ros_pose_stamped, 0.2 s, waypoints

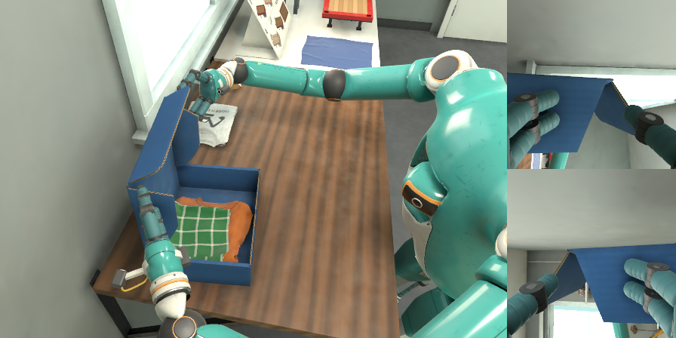R 687 -154 290, 44 89 14, 6 13 -99, 60, tips 0 -39 145, 12 38 147, -12 38 147. L 685 160 292, 46 -88 14, -6 13 99, 59, tips 0 39 145, 12 -38 147, -12 -38 147. Base. Camera 465 564 825, 5 -69 -72, -100 -8 1
right_pose: {position: {x: 0.6870, y: -0.1541, z: 0.2900}, orientation: {x: -0.638, y: 0.150, z: -0.173, w: 0.735}}
right_gripper: {position: 0.0601}
right_thumb: {thumb_x: 0.0000, thumb_y: -0.0392, thumb_z: 0.1453}
right_index: {index_x: 0.0115, index_y: 0.0381, index_z: 0.1468}
right_middle: {middle_x: -0.0115, middle_y: 0.0380, middle_z: 0.1467}
left_pose: {position: {x: 0.6851, y: 0.1600, z: 0.2920}, orientation: {x: 0.635, y: 0.157, z: 0.179, w: 0.735}}
left_gripper: {position: 0.0594}
left_thumb: {thumb_x: 0.0000, thumb_y: 0.0388, thumb_z: 0.1452}
left_index: {index_x: 0.0115, index_y: -0.0376, index_z: 0.1467}
left_middle: {middle_x: -0.0115, middle_y: -0.0378, middle_z: 0.1469}
base: {forward: 0.0000, left: 0.0000, turn_left: 0.000}

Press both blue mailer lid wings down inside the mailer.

right_pose: {position: {x: 0.6867, y: -0.1492, z: 0.2900}, orientation: {x: -0.637, y: 0.153, z: -0.177, w: 0.734}}
right_gripper: {position: 0.0597}
right_thumb: {thumb_x: 0.0000, thumb_y: -0.0389, thumb_z: 0.1453}
right_index: {index_x: 0.0115, index_y: 0.0377, index_z: 0.1467}
right_middle: {middle_x: -0.0115, middle_y: 0.0380, middle_z: 0.1468}
left_pose: {position: {x: 0.6847, y: 0.1540, z: 0.2920}, orientation: {x: 0.635, y: 0.160, z: 0.182, w: 0.734}}
left_gripper: {position: 0.0598}
left_thumb: {thumb_x: 0.0000, thumb_y: 0.0385, thumb_z: 0.1453}
left_index: {index_x: 0.0115, index_y: -0.0379, index_z: 0.1468}
left_middle: {middle_x: -0.0115, middle_y: -0.0388, middle_z: 0.1473}
base: {forward: -0.0001, left: 0.0000, turn_left: 0.000}
